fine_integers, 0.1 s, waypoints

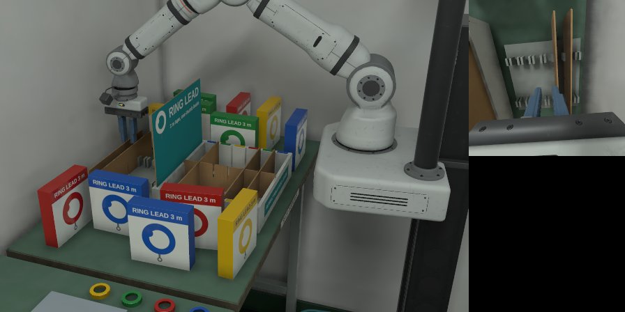R 703 9 131, 0 0 -100, 99 -11 0, 18. Base. Camera 98 1380 772, 19 -88 -43, -98 -22 1
70333,863,13118,23421,20899,-42,1802,0,0,0

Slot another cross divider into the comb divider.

71115,1105,12393,23497,20966,-114,1802,-24,0,0
